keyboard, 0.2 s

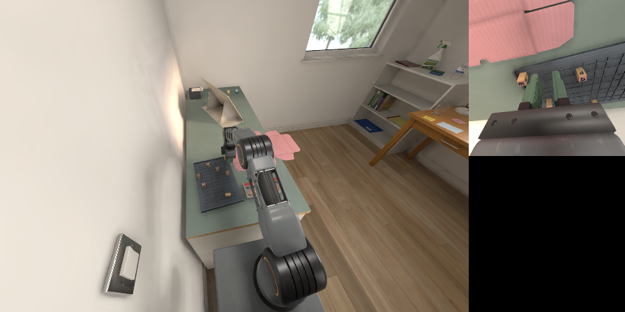R -31 681 636, -6 100 -1, 21 0 -98, 21. Base. Head -11 46. Camera 746, 0 72 70, 100 0 0

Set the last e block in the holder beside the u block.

> a19 f5 w29 j1
